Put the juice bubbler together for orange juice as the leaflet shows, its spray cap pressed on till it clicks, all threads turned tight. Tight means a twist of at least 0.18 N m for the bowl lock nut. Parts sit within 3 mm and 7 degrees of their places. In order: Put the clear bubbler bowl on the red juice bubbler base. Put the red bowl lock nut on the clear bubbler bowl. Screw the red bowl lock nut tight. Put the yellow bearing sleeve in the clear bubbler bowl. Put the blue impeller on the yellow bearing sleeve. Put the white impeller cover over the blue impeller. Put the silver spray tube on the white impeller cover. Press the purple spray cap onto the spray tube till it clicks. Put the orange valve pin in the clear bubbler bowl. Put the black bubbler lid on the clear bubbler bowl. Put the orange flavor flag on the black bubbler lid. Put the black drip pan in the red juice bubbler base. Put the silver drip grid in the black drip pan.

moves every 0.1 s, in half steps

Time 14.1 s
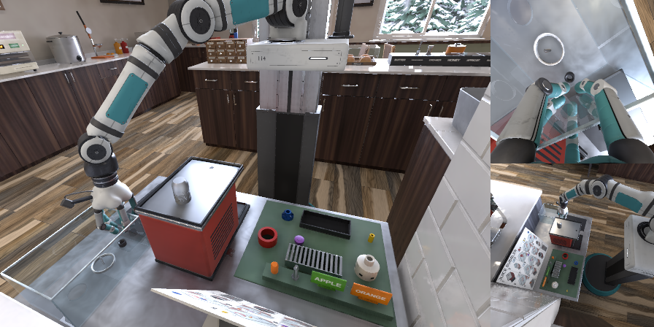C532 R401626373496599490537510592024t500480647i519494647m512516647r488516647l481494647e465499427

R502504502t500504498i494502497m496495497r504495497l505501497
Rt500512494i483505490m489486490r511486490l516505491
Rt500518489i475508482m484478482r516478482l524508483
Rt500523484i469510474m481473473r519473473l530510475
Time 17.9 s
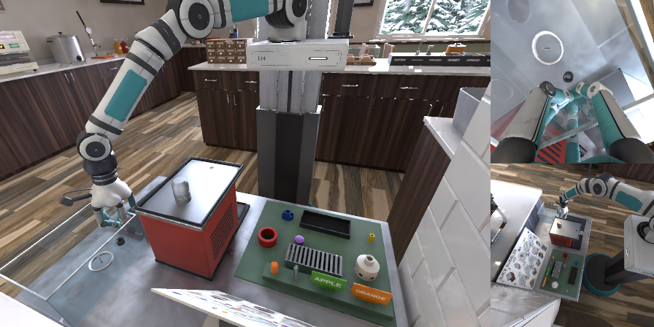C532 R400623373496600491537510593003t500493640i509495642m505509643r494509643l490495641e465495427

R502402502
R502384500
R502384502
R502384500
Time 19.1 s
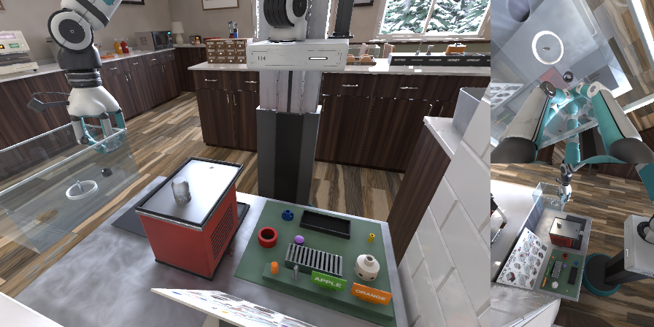C532 R413563378496599491537510592003t500493639i509495642m505509643r494509643l490495641e479439436

R598464542
R600470543496500501500
R600474543
R600482543496498501500
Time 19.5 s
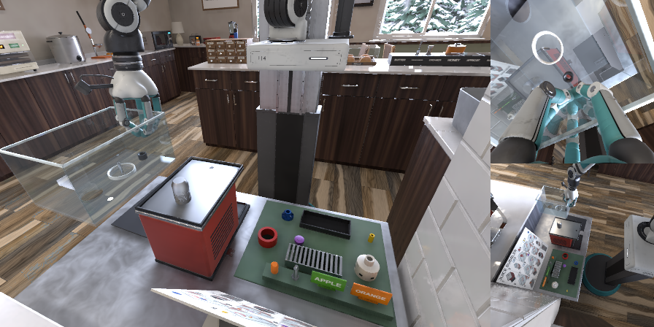C532 R434557387496599490537511592003t500493639i509495642m505509643r494509643l490495642e492424442

R600486543
R600494545496500501500
R600498543
R596504542
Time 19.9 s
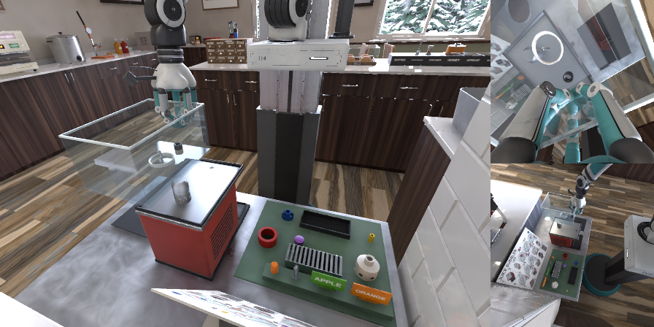C532 R456556395495599490536511593003t500493639i509495642m505509643r494509643l490495642e503415448

R589506539
R569506532
R546502520494498501500
R523498509
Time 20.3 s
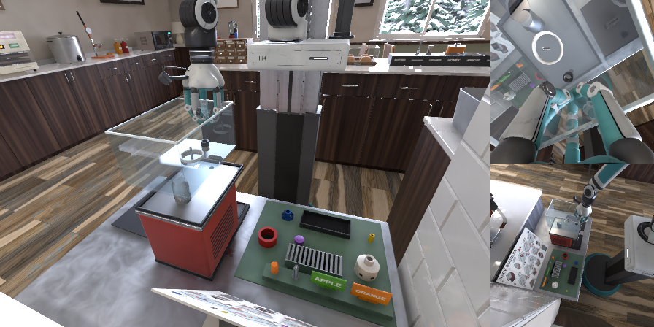C532 R471558401495599489536512593003t500493639i509495642m505509643r494509643l490495642e510411451

hold
R498496502
hold
hold
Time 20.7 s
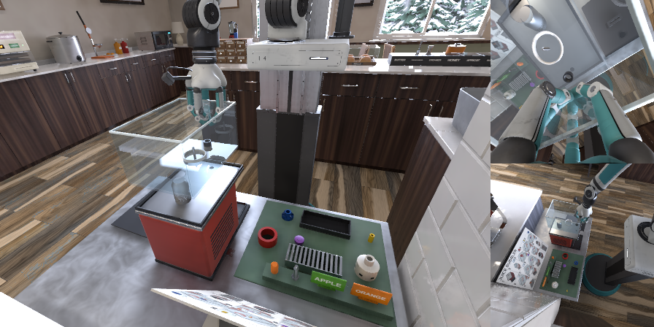C532 R472559402495599489535512593003t500493639i509495642m505509643r494509643l490495642e510411452

R500494502494500501500
hold
hold
hold
hold
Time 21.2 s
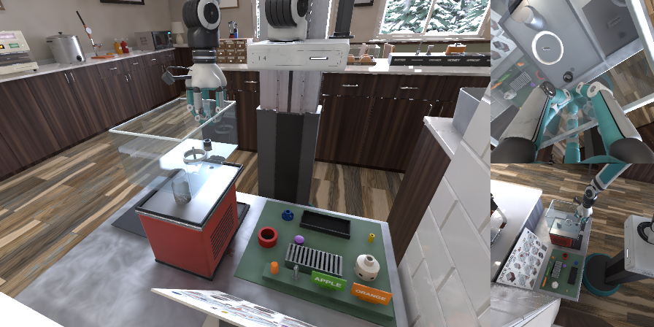C532 R472559402495599488535513593003t500493639i509495642m505509643r494509643l490495642e511411452

R500498502
hold
hold
R500496502
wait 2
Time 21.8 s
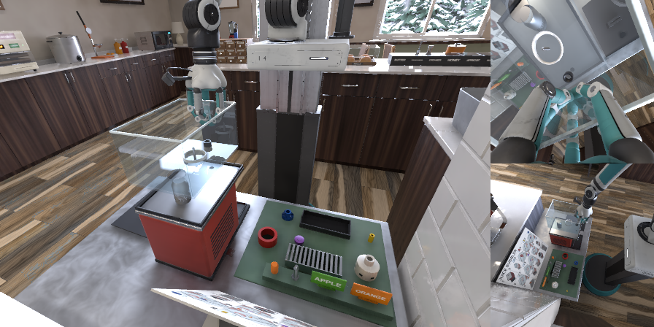C532 R472559402495599488535513593003t500493639i509495642m505509643r494509643l490495642e510411452

R501506504
R499520506498500500500
R499528506
R500530502
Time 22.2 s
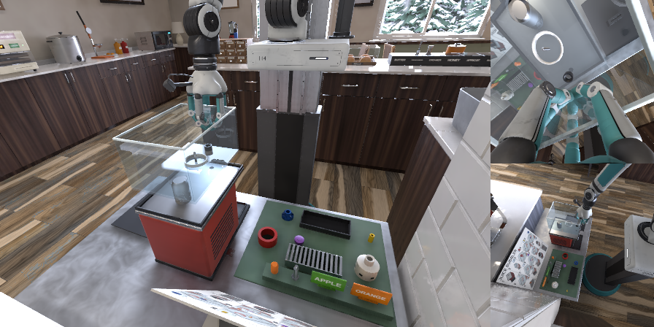C532 R472564403496599489536512593003t500493639i509495642m505509643r494509643l490495642e508413449

R500530502
R500530502
R500526502
R500522502
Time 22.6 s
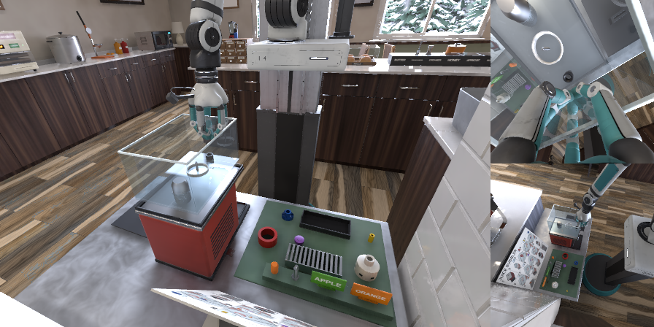C532 R472571403496599489536512593003t500493639i509495642m505509643r494509643l490495642e503417444

R500516502
R502512502
R502508500
R502508502
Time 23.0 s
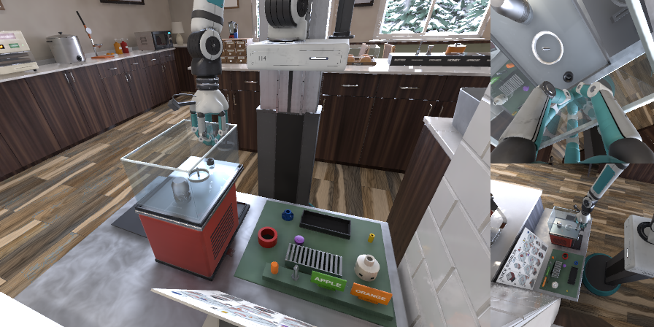C532 R472575403496599489536512593003t500493639i509495642m505509643r494509643l490495642e501420441

R500508502
R500506500
R500502500
hold
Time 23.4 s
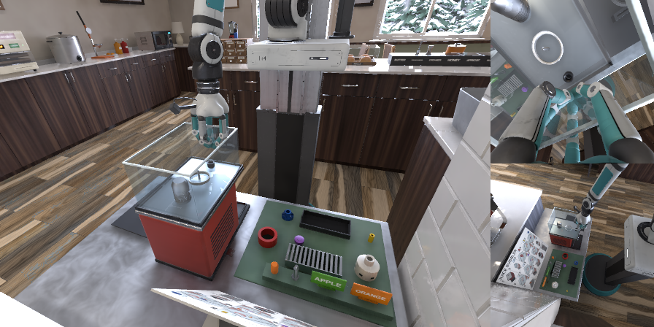C532 R472577403496599489535512593002t500493639i509495642m505509643r494509643l490495642e500421440

hold
R500500500500500498500t500515488i471511473m482474472r518474472l528512474
Rt500502498i486506489m492487488r509487488l513506490
R500498500t500486505i508499501m505506501r495506501l492499502
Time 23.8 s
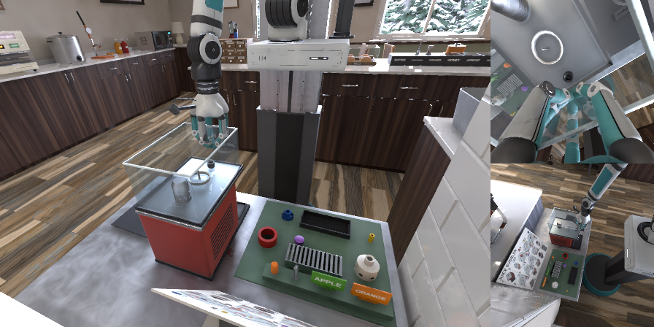C532 R472577403497599490535510593004t500491640i510495642m506509642r494509642l490495642e500421439

Rt500481507i516497504m510513504r490513504l484497505
Ri517497505m511513505r490513505l484497505
Ri513497504l488498504
Ri505499501m503504501l496499501
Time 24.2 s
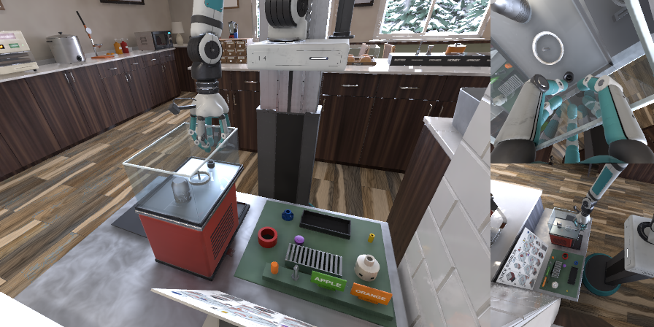C532 R472577402497599489536512593038t500474647i526492647m516522647r484522647l474492647e500421440

Rt500499500i501500500m500501500r499501500
Ri499500500
R500496502t500498500i500499500m500501500l499499500
R500478502t500495500i504499500m503503500r497503500l496498500
R500456502t500492500i507498500m505506500r495506500l493497500
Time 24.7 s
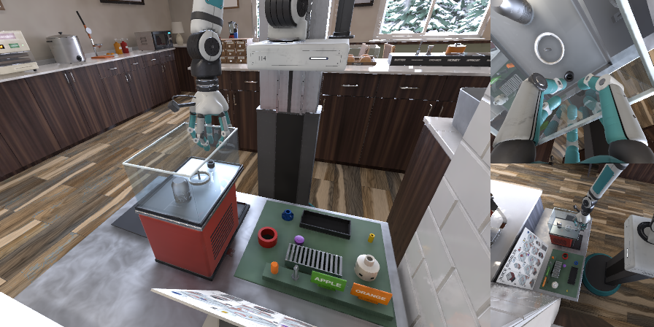C532 R472574402496599489535512593043t500470647i528491647m517524647r483524647l472491647e501420441

R501424504t500490500i510497500m506508500r494509500l490497500
R502402502t500489500i511496500m507509500r493510500l489497500
R514402489t500491500i509497500m506508500r494508500l490497500
R531420475500498500500i506498500l494498500
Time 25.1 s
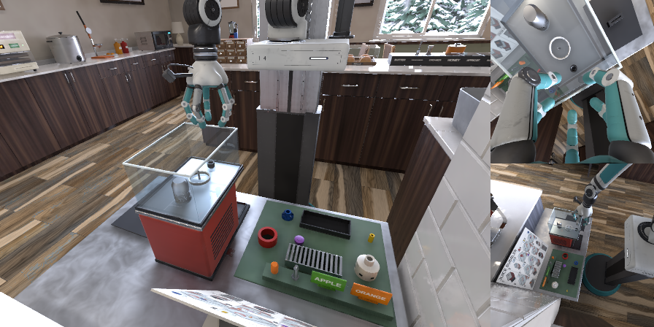C532 R474555401496599488535512593068t500457647i540487647m525534647r475534647l460487647e512410452

R554452449504492499500
R574478430506486499500
R579494425512468499500
R572500430520452498500
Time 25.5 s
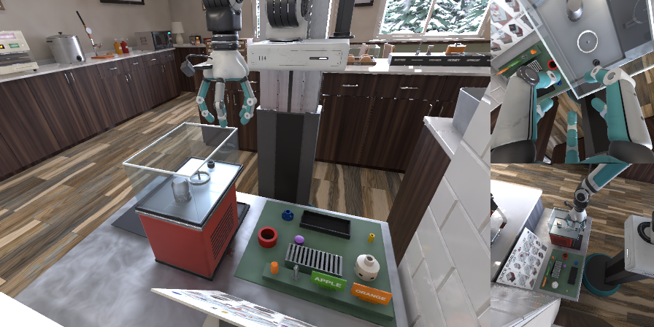C532 R489550386497600495518505598072t500456647i542486647m526535647r474535647l458486647e519409450

R564510438521444493500
R557522444521440491500
R552538449520440489500
R549554454520442487500
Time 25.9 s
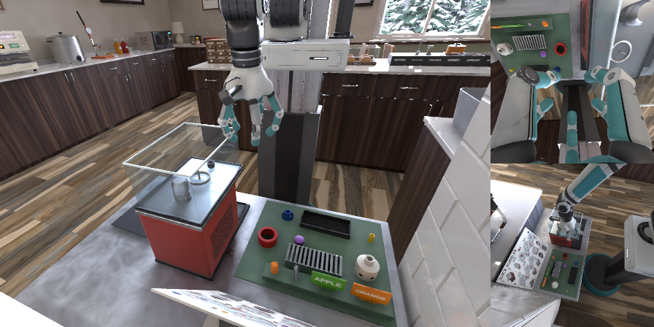C532 R502557374502599512475489596072t500456647i542486647m526535647r474535647l458486647e520417434

R546572457517446486500
R541586462515452486500
R526602478508470490500
R509616494503488495500
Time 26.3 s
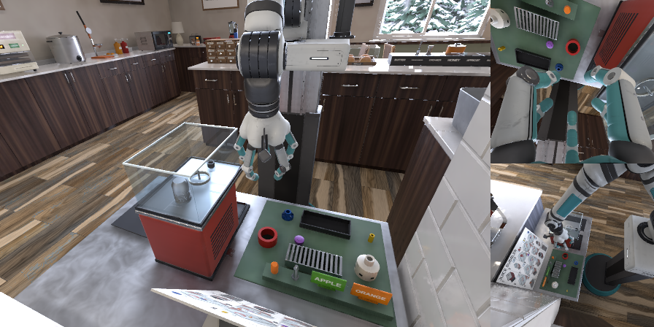C532 R509577367505597523447483583072t500456647i542486647m526535647r474535647l458486647e520433415

R498622502
R499624504
R498624502
R498622502
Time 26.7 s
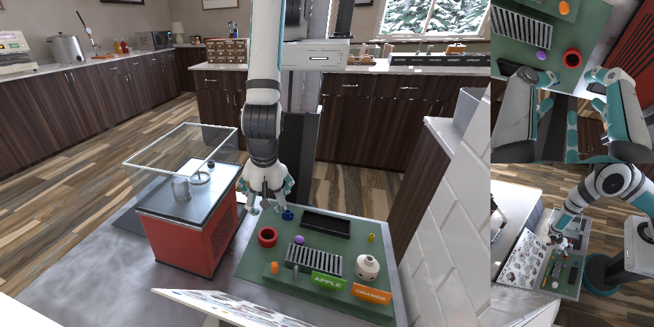C532 R509604367506597524447483583072t500456647i542486647m526535647r474535647l458486647e517452403

R498616502
R498606502
R498580502
R501550504
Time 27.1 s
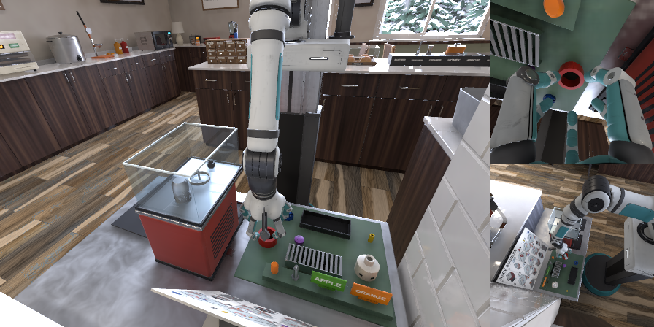C532 R509625367506597524447483583072t500456647i542486647m526535647r474535647l458486647e515471397

R500522502
R498506502
hold
R498498502
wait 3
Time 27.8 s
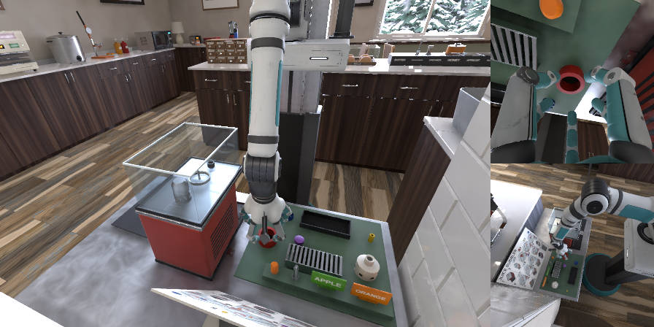C532 R509627367505597523447483583072t500456647i542486647m526535647r474535647l458486647e515474396

R505510503
R507522505
R505532505
R502536502t500502500i498501500m499498500r502498500l502501500
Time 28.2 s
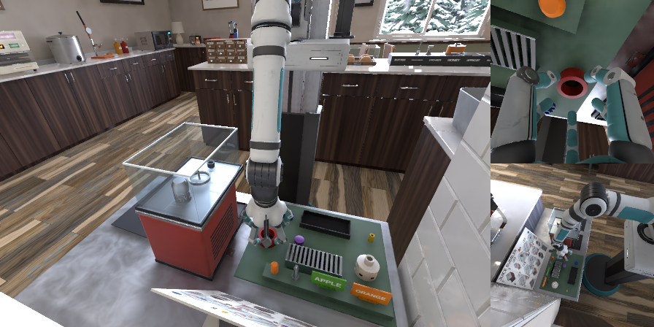C532 R510631368505597523447483583072t500456647i542486647m526535647r474535647l458486647e516478395

R500534502m499499500r501499500
R498526502t500510497i487504496m492489496r508489496l513504496
R498514502t500501500i499500500m499499500r501499500l501500500
Rt500503499i496501499m497496499r503496499l504501499
